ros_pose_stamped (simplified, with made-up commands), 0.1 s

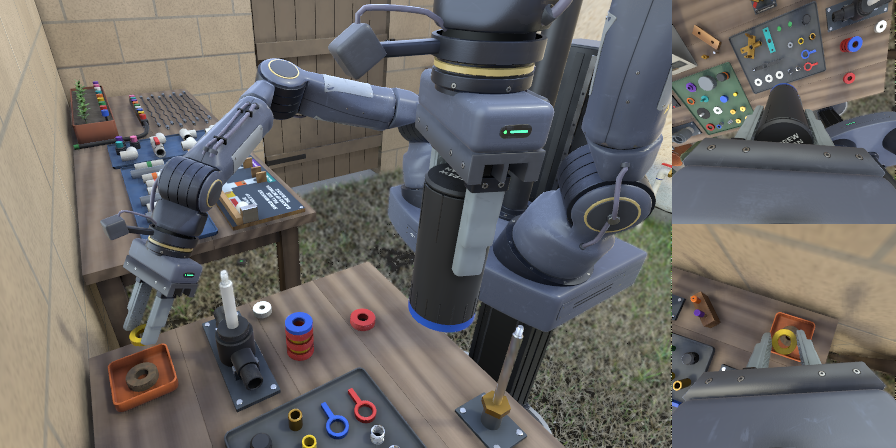R 722 -29 107, 52 22 -83, 40 -92 0, 36. L 469 293 371, 0 0 -100, -38 -93 0, 57. Base. Camera 694 496 556, -42 -74 -52, -87 49 0
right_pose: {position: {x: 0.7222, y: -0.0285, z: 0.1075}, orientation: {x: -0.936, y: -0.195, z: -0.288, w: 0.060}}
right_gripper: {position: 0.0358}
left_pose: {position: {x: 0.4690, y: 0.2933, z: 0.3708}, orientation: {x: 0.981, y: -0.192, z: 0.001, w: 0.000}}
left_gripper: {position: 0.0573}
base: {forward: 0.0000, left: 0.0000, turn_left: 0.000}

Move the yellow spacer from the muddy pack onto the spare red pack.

right_pose: {position: {x: 0.6957, y: -0.0264, z: 0.1556}, orientation: {x: -0.936, y: -0.192, z: -0.287, w: 0.059}}
right_gripper: {position: 0.0300}
left_pose: {position: {x: 0.4691, y: 0.2931, z: 0.3712}, orientation: {x: 0.981, y: -0.192, z: 0.001, w: 0.001}}
left_gripper: {position: 0.0473}
base: {forward: -0.0002, left: -0.0001, turn_left: 0.000}
